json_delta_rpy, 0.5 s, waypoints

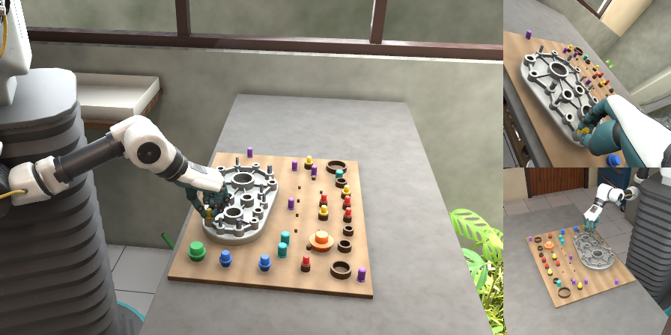R 384 -250 69, 7 -1 -100, 100 4 7, 2, tips 16 37 124, 24 53 125, 6 55 124, -10 43 56, -22 42 51. Base. Camera 205 -1111 687, 26 82 -50, 95 -30 0

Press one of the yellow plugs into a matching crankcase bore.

{"arm": {"position": {"x": -0.5, "y": -0.7, "z": 4.3}, "rotation": {"roll": 0.2, "pitch": 1.1, "yaw": 0.0}, "grip": 0.00, "thumb": {"thumb_x": 2.1, "thumb_y": 18.7, "thumb_z": -6.2}, "index": {"index_x": -2.6, "index_y": -8.4, "index_z": -3.4}, "middle": {"middle_x": -0.7, "middle_y": -7.0, "middle_z": -3.4}, "ring": {"ring_x": -0.4, "ring_y": -0.5, "ring_z": -0.3}, "little": {"little_x": 0.4, "little_y": 0.0, "little_z": -0.1}}}
